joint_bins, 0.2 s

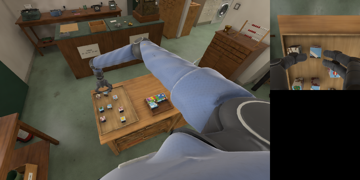R joints 79 15 -114 61 -61 2 -122, 900 -101 66, 1 0 -100, -16 -99 0, 44, tips 0 -34 159, 15 33 160, -15 33 160. Torso joints 908. Base. Head -28 50. Camera 128 -40 959, 56 -30 -77, -47 -88 0

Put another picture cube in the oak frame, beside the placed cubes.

128 128 128 129 128 128 128 74 128 128 128 128 128 128 128 128 128 128 128 128 128 128 128
